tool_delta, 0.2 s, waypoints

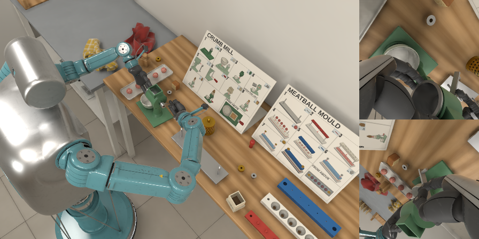R -35 1105 863, -58 -23 78, -7 97 24, 0, tips 32 78 94, 29 109 122, 5 40 64. L -119 1150 942, 55 1 -84, -2 -100 -3, 61, tips 15 -9 124, 24 -85 125, 6 -85 125. Base. Camera 2150, 1 83 56, 100 -1 0

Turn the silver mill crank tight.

R468512498500500500500t500500500i500500500m500500500 L500500500500500500485t501483499i499508500m500508499 B500500500
